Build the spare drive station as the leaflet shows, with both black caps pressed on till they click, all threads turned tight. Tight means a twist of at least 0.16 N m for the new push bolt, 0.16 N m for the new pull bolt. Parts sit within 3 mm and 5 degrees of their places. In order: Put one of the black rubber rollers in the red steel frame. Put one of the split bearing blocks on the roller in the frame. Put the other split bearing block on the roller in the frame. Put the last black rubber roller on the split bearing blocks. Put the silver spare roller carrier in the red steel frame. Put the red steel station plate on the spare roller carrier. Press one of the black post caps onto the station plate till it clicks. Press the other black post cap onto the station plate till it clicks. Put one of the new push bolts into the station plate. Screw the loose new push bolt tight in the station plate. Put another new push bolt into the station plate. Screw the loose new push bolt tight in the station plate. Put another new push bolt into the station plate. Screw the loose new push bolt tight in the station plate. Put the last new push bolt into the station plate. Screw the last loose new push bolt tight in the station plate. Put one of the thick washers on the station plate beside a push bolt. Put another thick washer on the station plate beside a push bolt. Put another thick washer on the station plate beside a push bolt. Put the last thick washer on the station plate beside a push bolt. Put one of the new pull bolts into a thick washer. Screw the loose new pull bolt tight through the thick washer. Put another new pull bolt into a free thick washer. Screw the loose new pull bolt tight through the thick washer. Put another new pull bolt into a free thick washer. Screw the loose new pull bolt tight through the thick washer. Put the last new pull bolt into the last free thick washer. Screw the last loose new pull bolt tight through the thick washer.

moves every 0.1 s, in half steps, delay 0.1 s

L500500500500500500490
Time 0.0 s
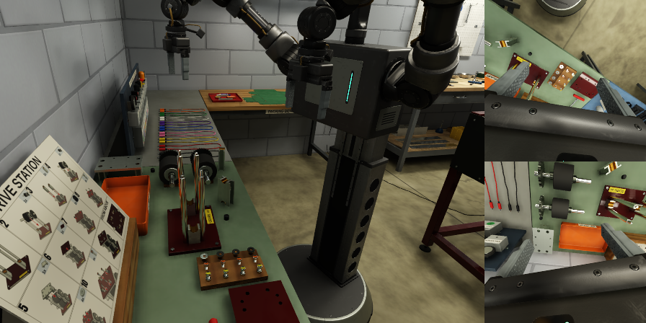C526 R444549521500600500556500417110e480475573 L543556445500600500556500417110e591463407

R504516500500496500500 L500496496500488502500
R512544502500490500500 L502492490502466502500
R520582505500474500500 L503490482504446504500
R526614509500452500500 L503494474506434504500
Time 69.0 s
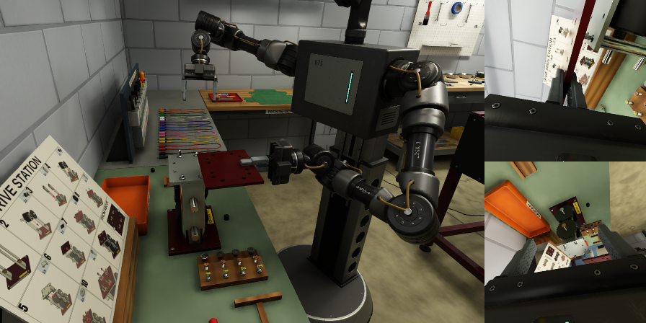C526 R462571525501588453600500503100e475517617 L499586427403502477502600500008e600602394

L411472579
L411480579e409504575
L419498573e428500564
L434516564e448500554
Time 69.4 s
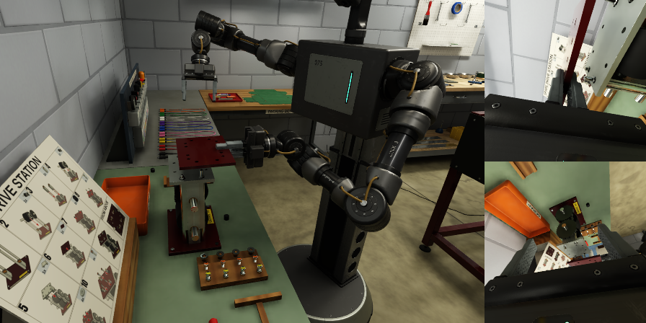C526 R461571525501588453600500503100e475517617 L482583441403501476501600501008e582607410

L461534541e481508533
L485542520e503512516
L502532504e514510502
Le508504498
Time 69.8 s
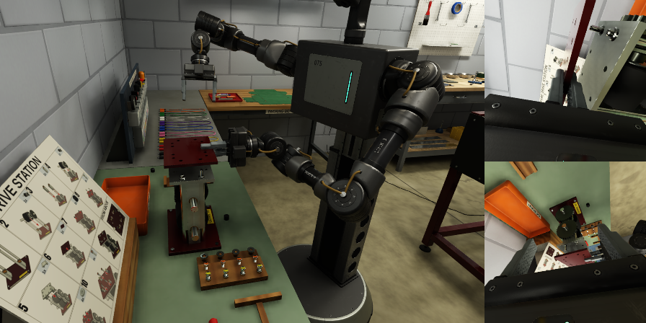C526 R461571525501588453600500503100e475517617 L472588449403501477501600500008e575607418

hold
hold
hold
L502496504498500510500
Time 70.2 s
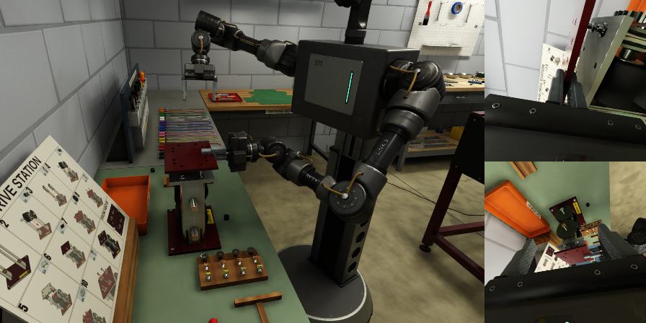C526 R462571525501588453600500503100e475517617 L472591449403501477501600500008e576608417

L504502502498500512500
L504508502
L504506502
L504504502
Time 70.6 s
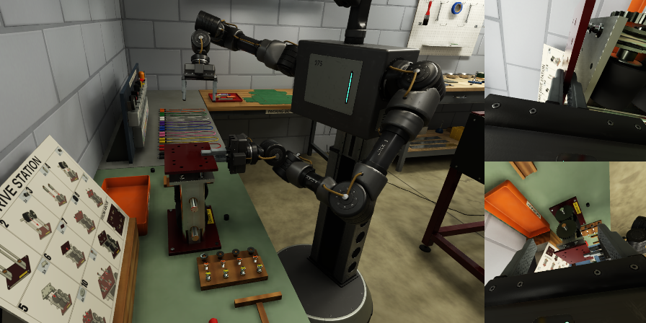C526 R462571525501588453600500503100e475517617 L472593450403499477499600500008e577609418

L504504502
L502506502
L502502502
L502496502
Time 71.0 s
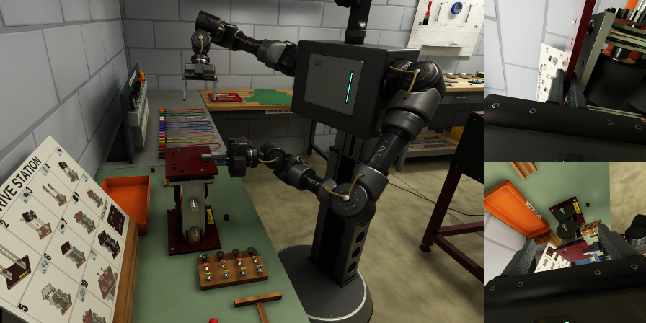C526 R462571525501588453600500503100e475517617 L473596450403499477499600500008e578610418

hold
hold
hold
L502492500500500504510
L502490500500500500506
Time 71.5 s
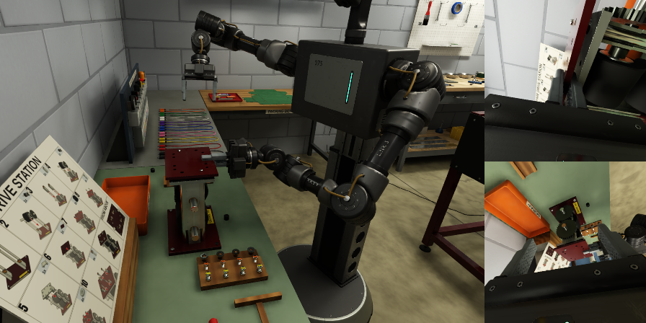C526 R462571525501588453600500503100e475517617 L472597449403499477499600500008e578610418

hold
L504498500
L512500502
L520500505e508504496
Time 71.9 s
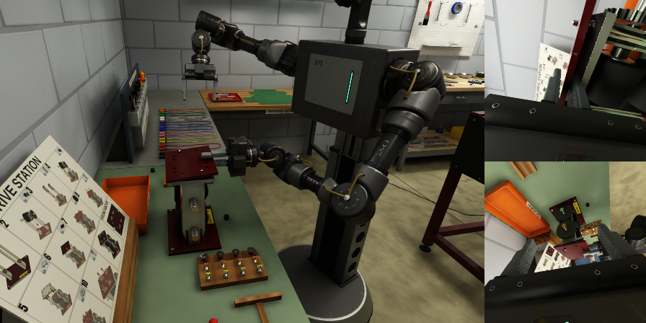C526 R462571525501588453600500503100e475517617 L472596449403500477500600500015e578609418

L528500507
L534498507
L534498507
L532500507
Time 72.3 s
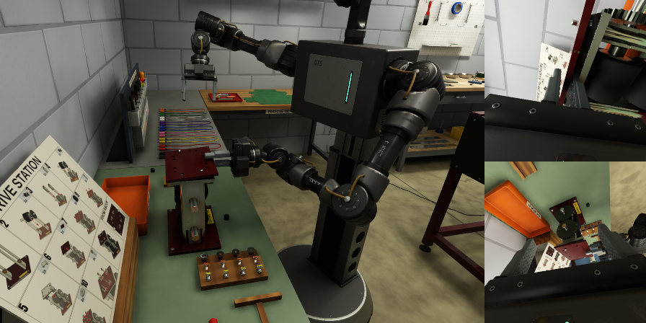C526 R461571525501588453600500503100e475517617 L476596450403499477499600500015e579610418

L522500505500500500500
hold
L506504502
L504510502
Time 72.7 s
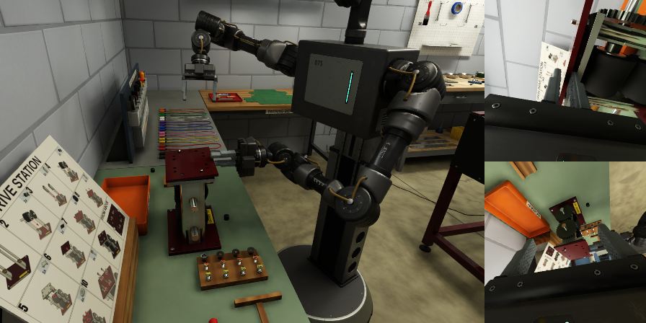C526 R462571525501588453600500503100e475517617 L479596451403500477500600500015e582612419

L504514502
L504512502500500500503
L504508502
L502506500500500500503
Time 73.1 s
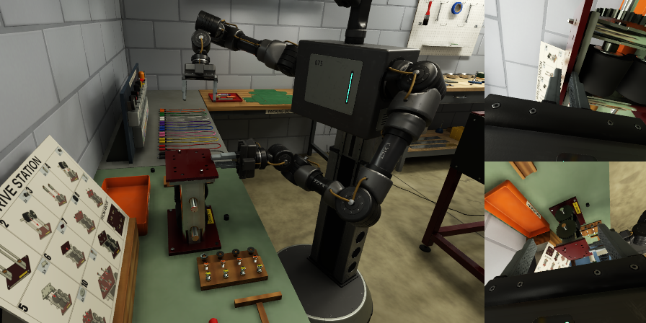C526 R462571525501588453600500503100e475517617 L480598451403500477500600500014e583613419

hold
hold
hold
hold
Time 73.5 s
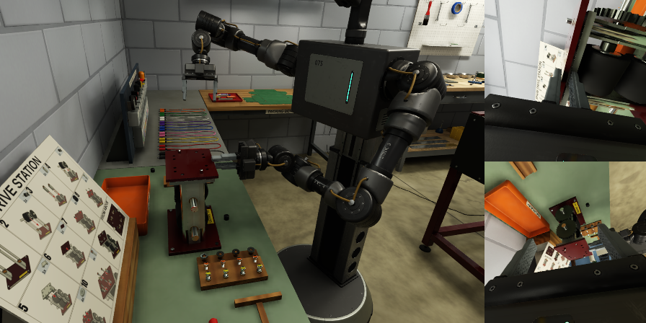C526 R462571525501588453600500503100e475517617 L480598451403500477499600500014e583613419

hold
hold
hold
R484516503500488506460 L520500505
R466534507500476512460 L540500505500504498500
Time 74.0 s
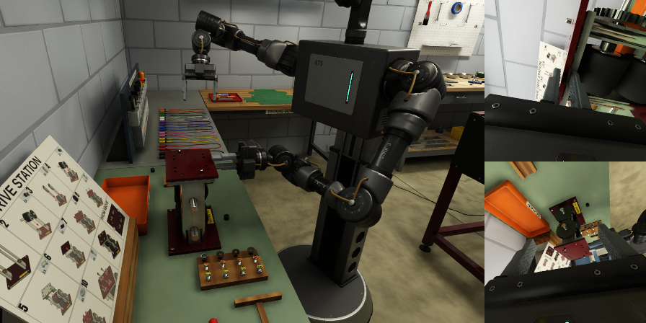C526 R462571525501588453600500503100e475517617 L480599451403500477500600500017e583613419

R444564512499458522460 L558496494496516490500e558504456
R429584516499448528460 L561488474493528480540
R419598519499440534460 L561484458487540472540
R415602523499436536469 L560480450485544469540
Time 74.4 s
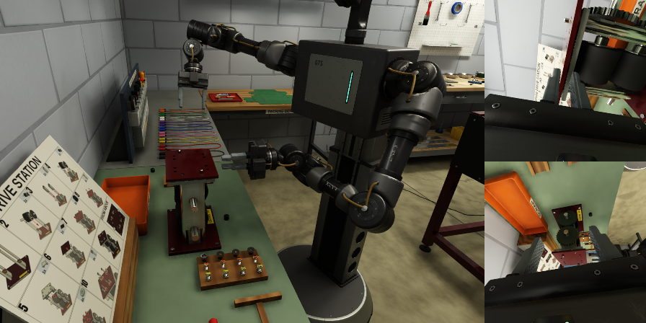C526 R455579527502588453597510522074e474521617 L487598451402503483504600499017e592613411

R413602527503432536500 L558484448483544469540
R413602531507430538500e477516465 L556486450481542471540
R411602533517426537500 L556488448477544469540
R411604535525426535500 L560490444473548467536e555286410
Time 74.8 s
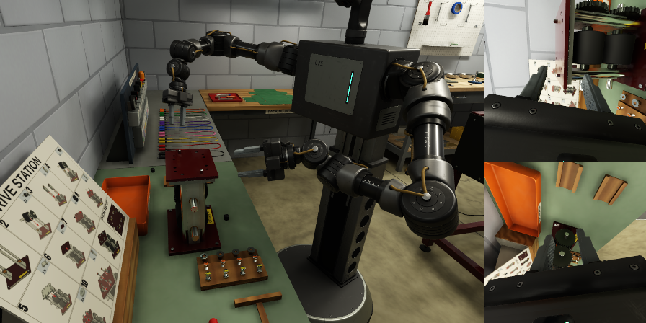C526 R439598531502589454575529560036e470527613 L498595442403521508520597485057e602582377

R411606535533424531500 L564488438469550467500e560310440
R413608537537426527500 L566488436467552467500
R415608537539426521500e456542370 L566482438463554471500
R421610535537432515500e467564365 L564480440461554475500
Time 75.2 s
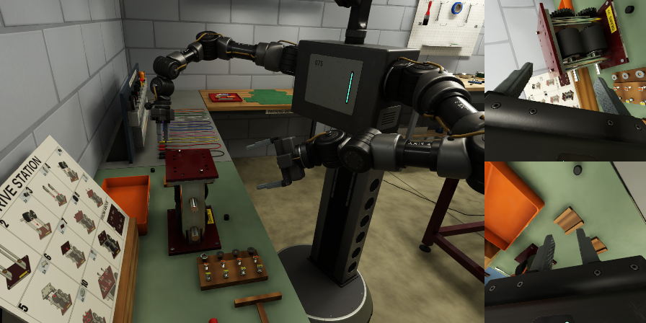C526 R420621539502596474524525594036e462529595 L511592431417545533529585457100e613547364

R435610528534438509500e481584367 L564478440459554479500
R449606522530448507500e492592376 L562476440457554482500
R474588511520468505500e501584412 L562470440456554486500
R492566504 L562466440456554490500
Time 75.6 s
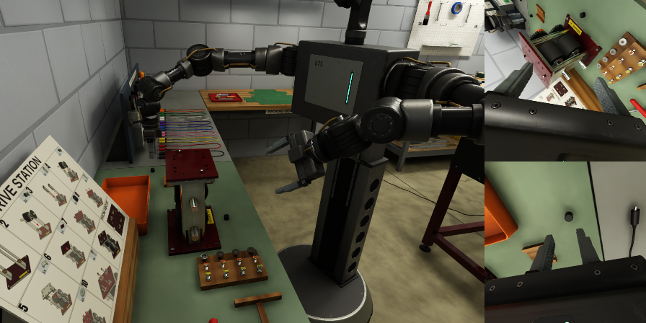C526 R408639544501600494486506599036e457543570 L522589421436563543522569431100e622531363

R500538502502498502500 L564464440454552494500
L564462440454552498500
R500502500 L564458436454554504500
R500500498 L564456434456554506500e542456509
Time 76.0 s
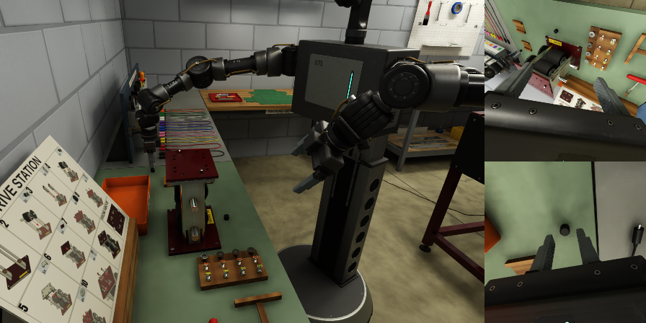C526 R405651546500600500476500597036e458552564 L535582408455580540493541409100e627521364

L566452432458552511500
L566452432460550513500
L558466442465542515500
L546480454472532513500
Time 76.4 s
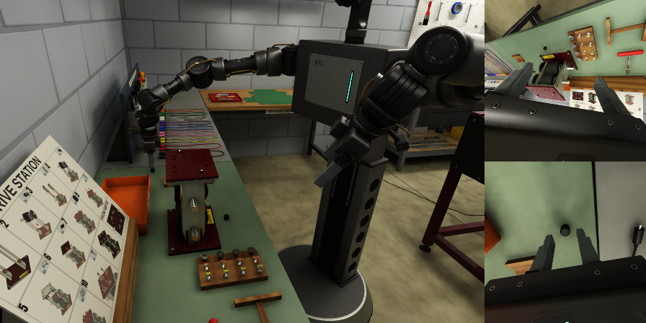C526 R405651545500600500477500597036e458552563 L548573396461587531459514410100e636515366

L527494473484518507500
L510498488
hold
hold
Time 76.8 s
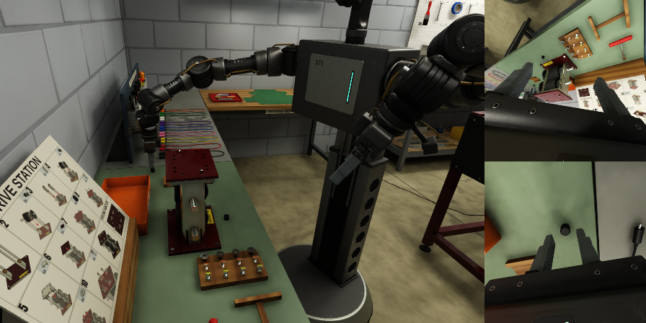C526 R406650545500600500477500597036e458552563 L554571390460588526446500416100e643516367

hold
R500510500
R500522500
R500530500
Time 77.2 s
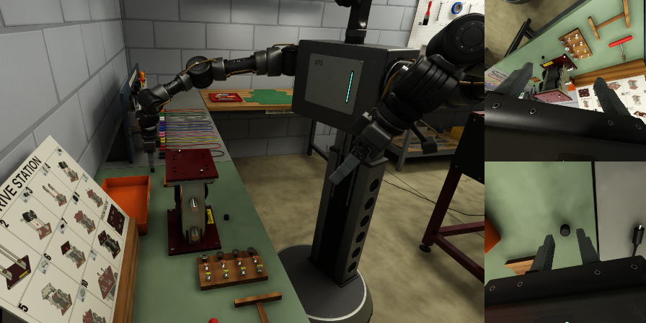C526 R405651545500600500477500597036e458552563 L554571390460588525446500416100e643515367

R500530500
R500524502
R500520502
hold
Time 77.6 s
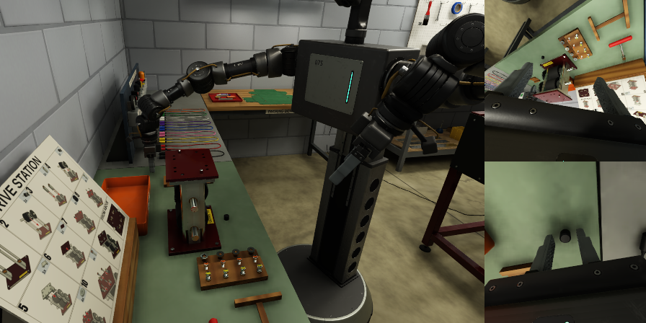C526 R405657545500600500477500597036e459557560 L554571390461588525446500416100e643515367

R500504500
hold
R500500500500500500471
hold
hold
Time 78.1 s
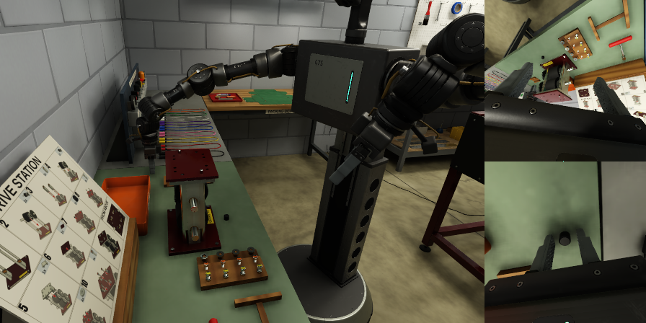C526 R405658545500600500477500597036e460558559 L554571390460588525446500416100e643515367

hold
hold
hold
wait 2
R502476498
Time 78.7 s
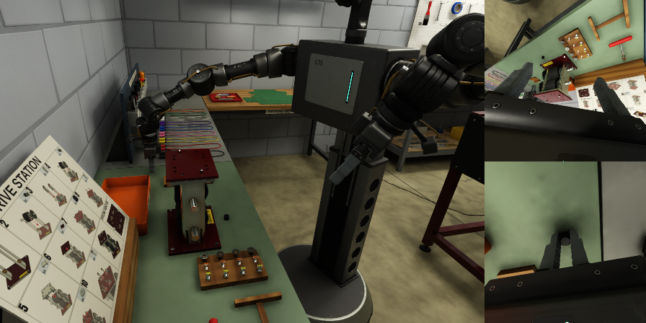C526 R405658545500600500477500597017e460558559 L554571390460588525446500416100e643515367

R506448494
R515416475
R530402451
R543400425
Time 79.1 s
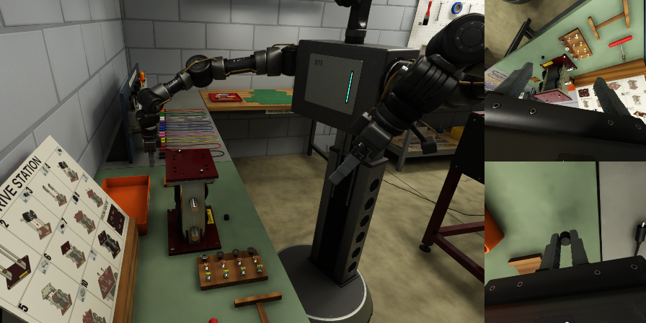C526 R407648543500600500477500597017e458551564 L554571390461588525446500416100e643515367

R551408410
R558420400
R560426396
R562428392
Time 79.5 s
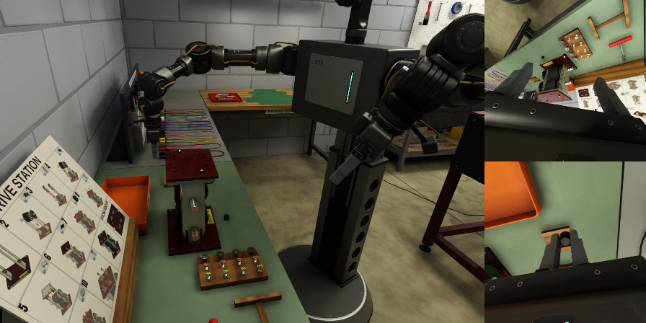C526 R417630525500600500477500597017e457538566 L554571390461588526446500416100e643515367

R562428392
R562428392e508448436
R562430394e515434426
R564426394e521428423
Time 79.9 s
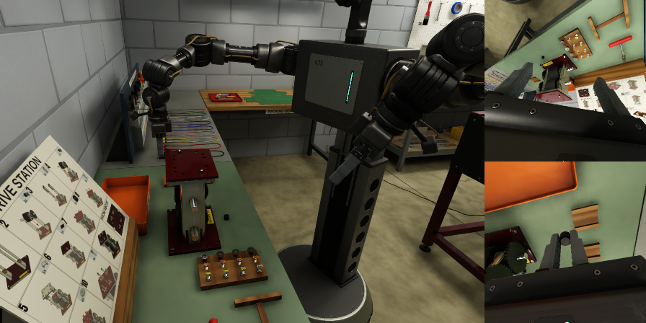C526 R428617505500600500477500597017e457530556 L554571390461588525446500416100e643515367

R562426398e525438423
R562424398e531438421
R562424398e537440417
R562424400e545440416
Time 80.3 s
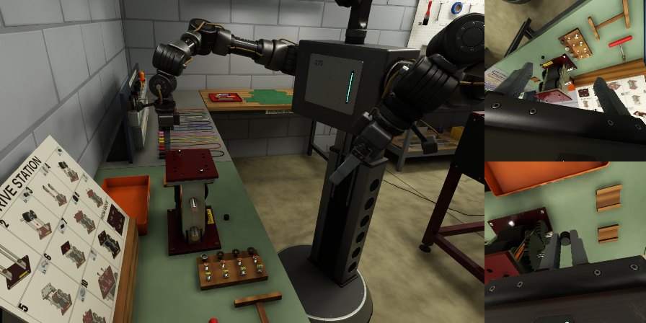C526 R440603485500600500477500597017e462517541 L554571390460588525446500416100e643515367

R562426400e551444416
R555438412e551454424
R545454428
R526490457
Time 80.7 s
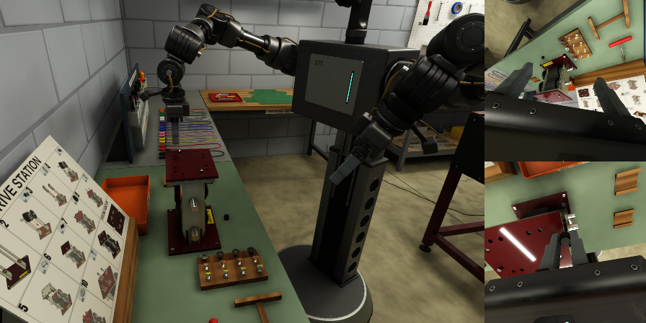C526 R451589467500600500477500597017e471506526 L554571389460588525446500416100e643515367

R511518480
R500526498
hold
hold
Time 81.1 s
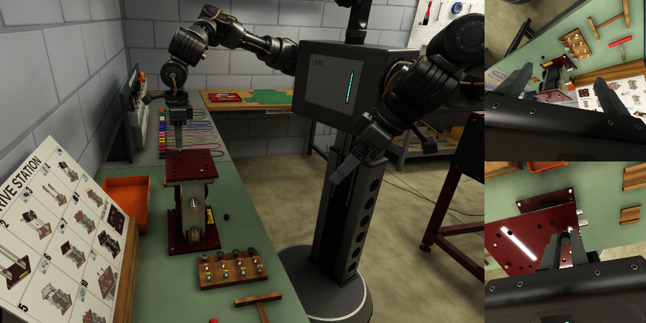C526 R453591463500600500477500597017e474507520 L554571390460588525446500416100e643516367

R502498500
hold
hold
R498508500
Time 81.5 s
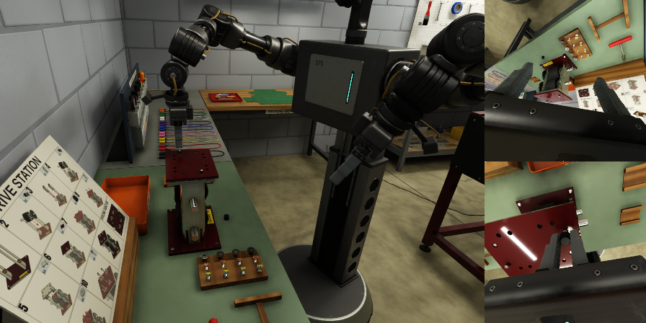C526 R454591463500600500477500597017e474507520 L554571390460588525446500416100e643516367

R498518502
R500522502
R500520500
R500516500
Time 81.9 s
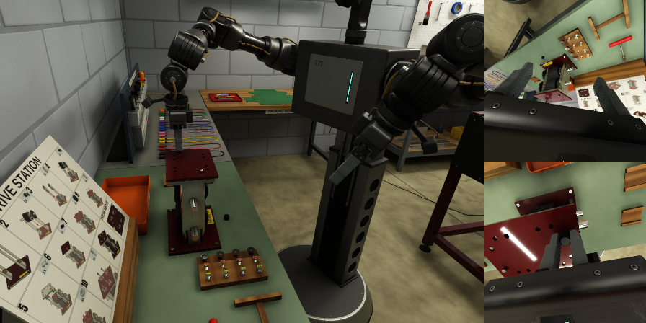C526 R453594463500600500477500597017e473508520 L554571390460588525446500416100e643516367

R500512500
hold
R500502500
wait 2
R500508500
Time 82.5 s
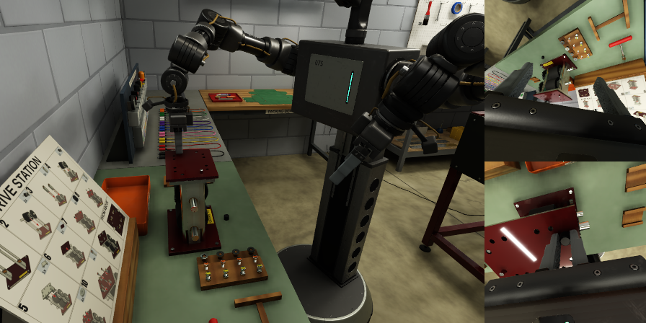C526 R453596463500600500477500597017e473510520 L554571390460588525446500416100e643516367

R500514500
hold
R500516500500500498500
hold
hold
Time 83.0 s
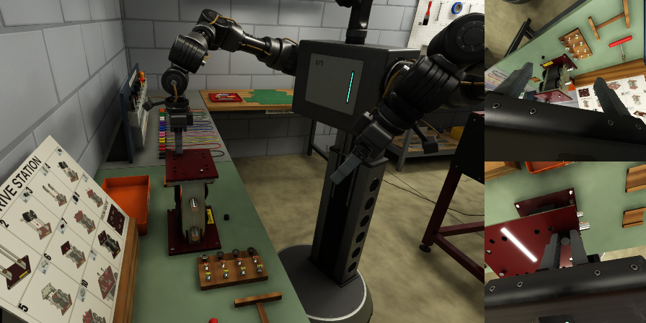C526 R453596463500600500477500597017e473510520 L554571390460588525446500416100e643516367

hold
R500504500
R500496500
hold
hold
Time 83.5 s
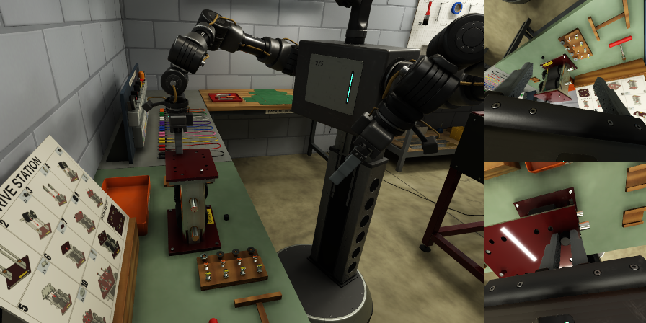C526 R453596463500600500477500597017e473510520 L554571390460588525446500416100e643516367

hold
hold
L500500500
R500494500500500500510
R500494500500500500508
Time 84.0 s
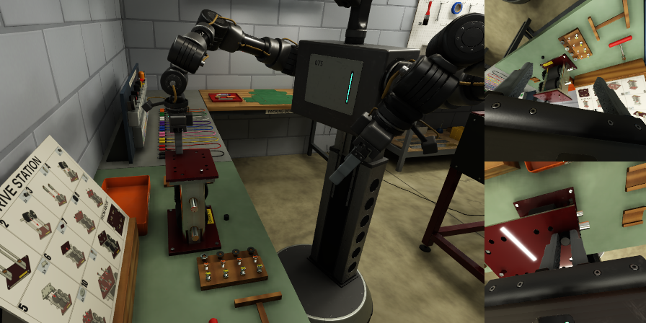C526 R453596463501600500477500597017e473510520 L554571390460588525446500416100e643516367

hold
R500496500
hold
hold
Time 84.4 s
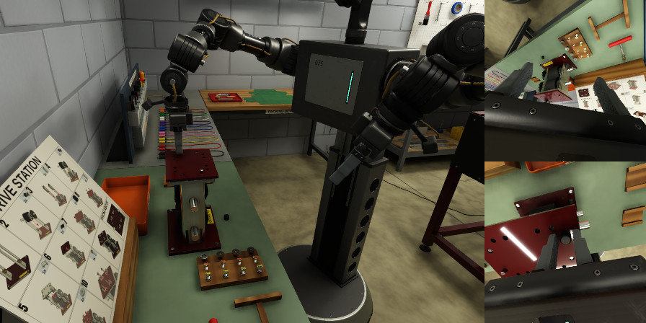C526 R453596463500600500477500597025e473510520 L554571390460588525446500416100e643515367

hold
hold
hold
R502480502
R502458504498502500500
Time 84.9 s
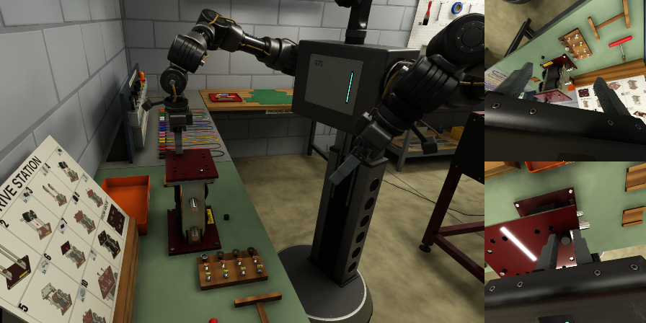C526 R453596463501600500477500597025e473510520 L554571390460588525446500416100e643516367

R503438518494518500500e495456540
R505436536490538500540e486448570
R506442558486554498540e472456603
R505452574484560495540
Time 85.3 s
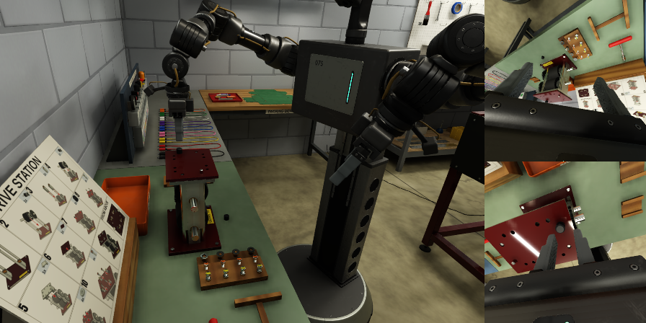C526 R454586466500600497487503599028e472503526 L554571389460588526446500416100e643515367

R503464582482562491540
R503472582482562491540
R503478580484562489528
R505478578484562487500
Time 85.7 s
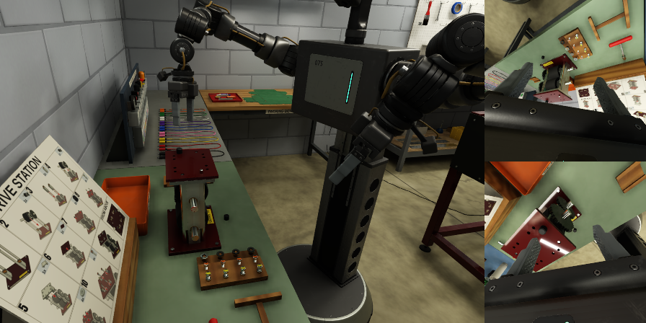C526 R455579481500599485528514595086e465500551 L554571390460588526446500416100e643516367

R505480576485564483500
R507480576483562483500e500516618
R507482576485560481500
R509482576483560479500
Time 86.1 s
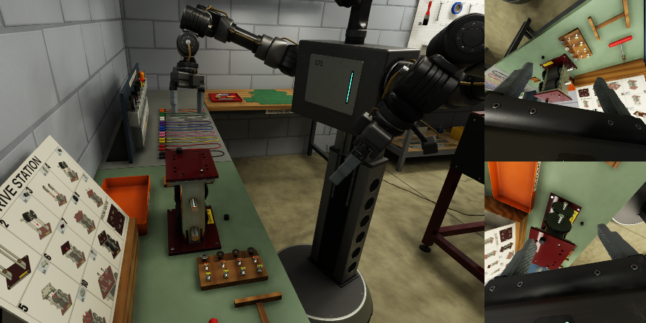C526 R456575495501597474565519574100e463504574 L554571390460588526446500416100e643516367

R513484577485560477500
R515484579485560477500
R517484581485560475500
R519488581483556473500
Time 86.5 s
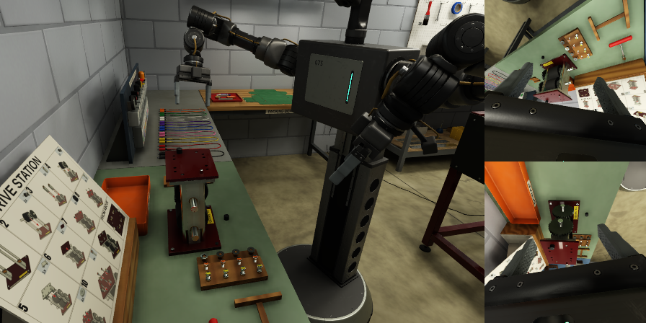C526 R458571512501593462592514535100e466509596 L554571390460588526446500416100e643515367

R520496571485548475500
R516504557489538480500
R509506532494524488500
R504504510498510494500
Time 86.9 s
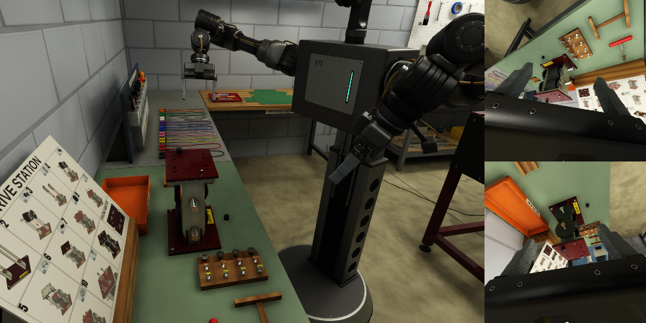C526 R462570525501588453600501505100e474517615 L554571390460588525446500416100e643515367

hold
hold
hold
B500500496
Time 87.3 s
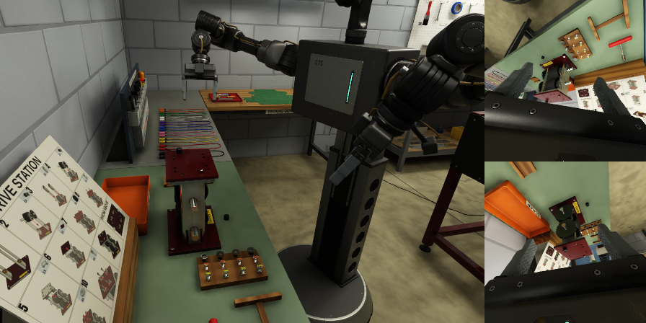C526 R462571525501588453600500503100e475518617 L554571389460588526446500416100e643515367

B500500484
B500500465
R498500504 L496500502500502500500 B500500448
R498502506 B500500436
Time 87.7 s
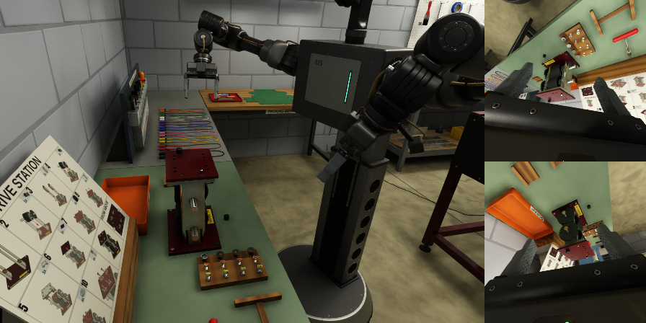C526 R463571533498588453600500497100e479518623 L546571392462588528441500419100e636515365

B500500430
R500500504 B500500431
B500500436
R502498498 L502500498 B500500447
